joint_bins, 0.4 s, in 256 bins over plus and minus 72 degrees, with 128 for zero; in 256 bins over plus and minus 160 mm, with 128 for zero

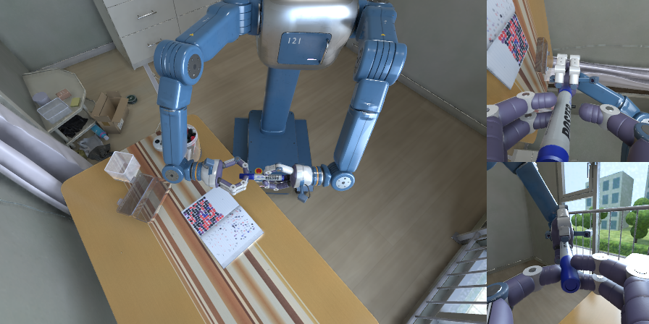R joints 104 24 76 72 -95 -64, 570 -167 161, 9 100 3, 100 -9 0, 8, tips 0 -14 129, 12 11 131, -12 11 130. L joints 108 -17 79 105 -83 28, 570 -126 167, 1 -100 -6, 0 -6 100, 23, tips 0 20 129, 12 -20 131, -12 -19 130. Torso joints 647. Camera 902 -186 824, -50 0 -87, -3 100 2

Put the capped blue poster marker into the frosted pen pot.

128 128 128 128 128 128 0 128 128 128 128 128 128 128 128 128 127 128 127 128 128 128 58 128 131 128 128 127 128 128 127 128 128
